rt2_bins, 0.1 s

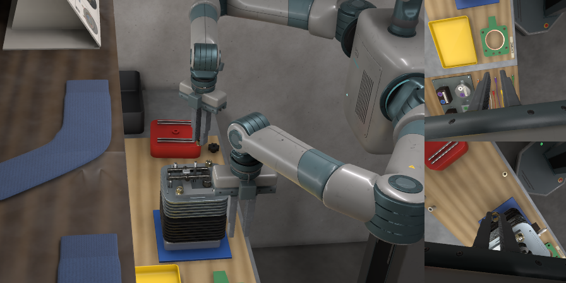R 508 -142 246, 0 0 -100, -69 72 0, 16. L 496 337 340, 0 0 -100, -100 0 0, 22. Base. Camera 796 1455 1394, -16 -80 -58, -99 15 6

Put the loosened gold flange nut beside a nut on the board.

0 120 119 112 127 128 118 255 128 128 128 128 128 128 212 128 128 128
